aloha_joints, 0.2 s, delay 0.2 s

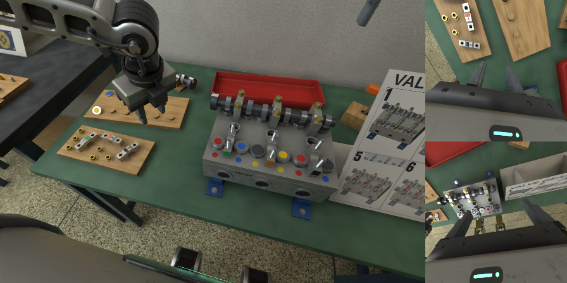R joints 128 33 -108 82 -60 98 -134, 468 -178 350, 0 0 -100, 0 -100 0, 110. L joints 117 49 -125 121 -93 78 -52, 394 241 133, 11 20 -97, 87 -50 -1, 42. Torso joints 377. Base. Head 14 53. Camera 111 18 462, 58 15 -80, 25 -97 0
[2.043, 0.857, -2.185, 2.116, -1.618, 1.355, -0.903, 0.38, 2.233, 0.580, -1.886, 1.428, -1.042, 1.719, -2.342, 1.00, 0.377, 0.000, 0.000, 0.000, 0.252, 0.931]

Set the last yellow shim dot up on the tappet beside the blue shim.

[1.951, 1.141, -2.175, 2.124, -1.939, 1.355, -1.349, 0.38, 2.234, 0.579, -1.886, 1.428, -1.042, 1.719, -2.342, 1.00, 0.377, 0.000, 0.000, 0.000, 0.252, 0.931]
